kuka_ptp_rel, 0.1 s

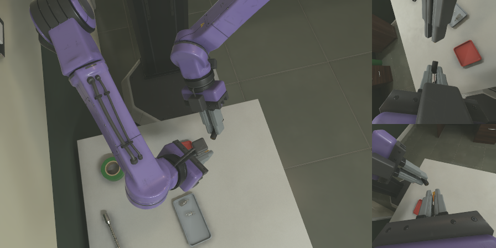R joints 105 -4 17 41 57 -98 93, 590 -8 124, -35 62 -71, 87 49 0, 9. L joints 122 6 47 109 -89 -70 87, 521 39 93, 59 15 -80, -48 -73 -49, 14. Torso joints 723. Camera 802 -86 845, -38 7 -92, 24 97 -2

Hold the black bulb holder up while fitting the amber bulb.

R: PTP_REL {A1 -0.73, A2 -0.53, A3 0.23, A4 -0.59, A5 -0.28, A6 -1.00, A7 -0.50}
R: GRIP(0.0)
L: PTP_REL {A1 0.54, A2 -0.26, A3 -0.66, A4 1.29, A5 -2.22, A6 -0.04, A7 -1.12}
L: GRIP(0.3)
